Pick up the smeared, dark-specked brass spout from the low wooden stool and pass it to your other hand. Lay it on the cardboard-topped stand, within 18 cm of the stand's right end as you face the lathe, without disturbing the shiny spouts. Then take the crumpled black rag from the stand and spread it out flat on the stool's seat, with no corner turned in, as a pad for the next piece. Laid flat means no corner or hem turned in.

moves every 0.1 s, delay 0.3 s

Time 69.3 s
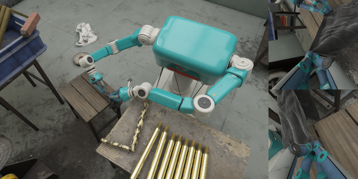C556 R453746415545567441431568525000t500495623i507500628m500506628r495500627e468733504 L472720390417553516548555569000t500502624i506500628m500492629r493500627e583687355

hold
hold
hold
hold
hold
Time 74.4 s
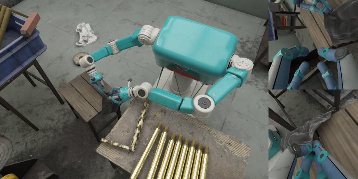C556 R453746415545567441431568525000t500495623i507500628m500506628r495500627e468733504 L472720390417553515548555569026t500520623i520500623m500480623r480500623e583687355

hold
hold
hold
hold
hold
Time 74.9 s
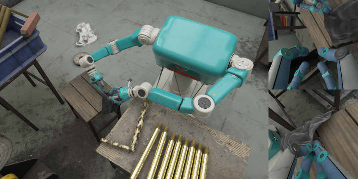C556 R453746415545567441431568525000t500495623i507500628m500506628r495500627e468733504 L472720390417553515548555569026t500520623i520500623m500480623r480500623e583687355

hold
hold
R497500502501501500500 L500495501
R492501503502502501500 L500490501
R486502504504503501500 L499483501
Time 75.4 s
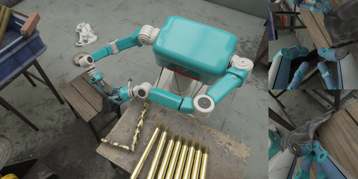C556 R453746415545567441431568525000t500495623i507500628m500506628r495500627e468733504 L472720390417553515548555569026t500520623i520500623m500480623r480500623e583687355

R481502506507504502500 L499478501
R476504507508504502500 L501474500501499499500
R473504508509505503500 L503473499502498498500
R472505508509505503500 L505475498503496497500
R472504508509505503500 L508477496504494496500
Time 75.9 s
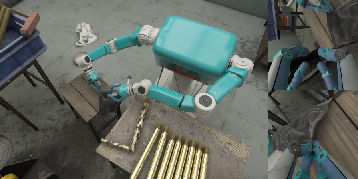C556 R446747417540573444431564534000t500495623i507500628m500506628r495500627e465730504 L471713390417553515548555569026t500520623i520500623m500480623r480500623e583683355

R473503506508505503500 L510479495504492495500
R474502503508504503500 L511480495505492495500
R474502501507504503500 L511480494505492495500
R474500499506504503500 L511481494505492494500
R474499498506503503500 L511480495505491494500
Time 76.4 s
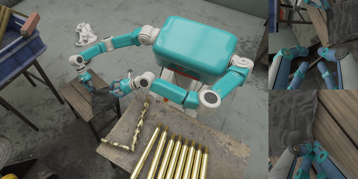C556 R430751421532583454432554550000t500495623i507500628m500506628r495500627e459723501 L475701388419558511544546577026t500520623i520500623m500480623r480500623e584675353

R474500498506503503500 L511481494505491494500
R474500498506503503500 L511480495505492495500
R475500498506502503500 L511481495505492495500
R477499498505502503500 L510482494504493495500
R481499499504503503500 L509484496504494495500
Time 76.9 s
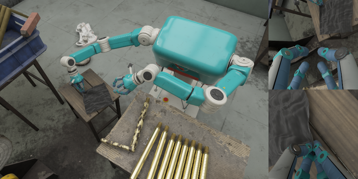C556 R415752421525589462433544560000t500495623i507500628m500506628r495500627e453716492 L481691384425566504535534588026t500520623i520500623m500480623r480500623e586667352

R486499499503502502500 L506488497503495497500
R491498500502501501500 L504492498502497498500
R496498500
R499498500
R500499500500500501500
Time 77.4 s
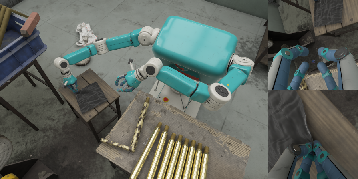C556 R405752420520593469434537565000t500495623i507500628m500506628r495500627e449711483 L486684382430571501527525593026t500520623i520500623m500480623r480500623e588660352

hold
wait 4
R501498499
hold
R500499500
hold
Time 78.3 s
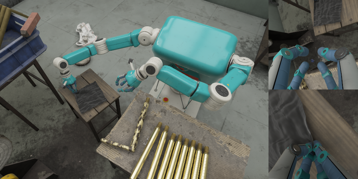C556 R404752420519593470434535566000t500495623i507500628m500506628r495500627e449711482 L486683382430572501526524593026t500520623i520500623m500480623r480500623e588660352

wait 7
Rt500530474i447500447m500449450r549500451
Rt500520483i458500465m500459465r539500466
Rt500500495i480500484m500481484r517500485
Rt500484500i507500494m500508494r490500495
Rt500481502i518500495m500518495r478500498
Rt500480504i521500495m500521495r479500496
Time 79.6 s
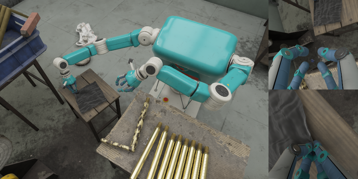C556 R404752420519593470434535566000t500495622i507500628m500506628r495500627e449711482 L486683382430572501526524593026t500520623i520500623m500480623r480500623e588660352

Rt500491501i516500499m500516498
Rt500499500i505500500m500505500r496500499
Ri500500502m500499502r501500501
R501497500t500502500
R500496500i498500501
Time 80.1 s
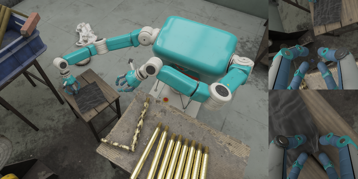C556 R404752420519593470434535566037t500475623i525500622m500525621r475500622e449711482 L486683382430572501526524593026t500520623i520500623m500480623r480500623e588660352

R496496502t500501500
R491497503
R488497504
R486495505
R489487507499501500500
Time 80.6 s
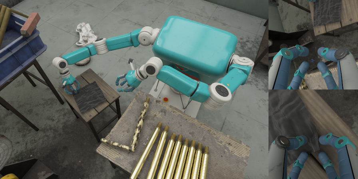C556 R402751420519593469434535566033t500477623i523500623m500523623r477500623e449710481 L486683382430572501526524593026t500520623i520500623m500480623r480500623e588660352

R494476509498503501500
R500462513496505502500
R505453516495506501500
R507449517495507501500
R507451516494507501500
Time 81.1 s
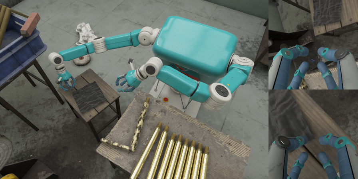C556 R397744424517593467436536567032t500477623i523500623m500523623r477500623e447706480 L486683382430572501526524593026t500520623i520500623m500480623r480500623e588660352

R506459513495505501500
R505469510497504501500
R503482505
R501494502
hold
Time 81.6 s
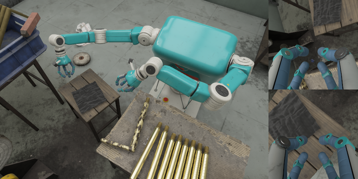C556 R400721431511590457442541570032t500477623i523500623m500523623r477500623e448700494 L486683382430572501526524593026t500520623i520500623m500480623r480500623e588660352

hold
hold
hold
hold
hold
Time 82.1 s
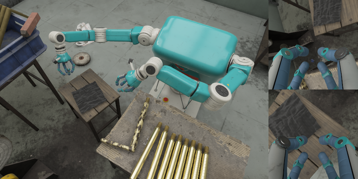C556 R400717432510589456443542571032t500477623i523500623m500523623r477500623e448698496 L486683382430572501526524593026t500520623i520500623m500480623r480500623e588660352

hold
hold
hold
hold
hold
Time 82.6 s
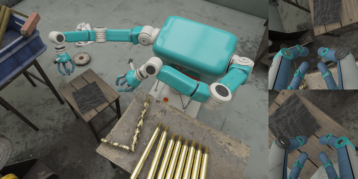C556 R400717432510589456443542571032t500477623i523500623m500523623r477500623e448698496 L486683382430572501526524593026t500520623i520500623m500480623r480500623e588660352

done
